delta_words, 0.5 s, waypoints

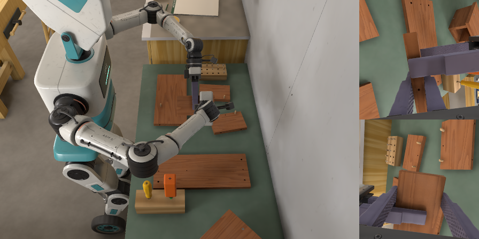R 93 986 861, 0 70 72, 1 72 -70, 83. L 58 994 859, 2 72 -70, 0 -70 -72, 18. Base. Camera 1180, -1 78 62, 100 1 0

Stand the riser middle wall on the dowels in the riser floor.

R up 2 near 3 tipaway 0 open 21 L up 1 tipaway 0 close 17
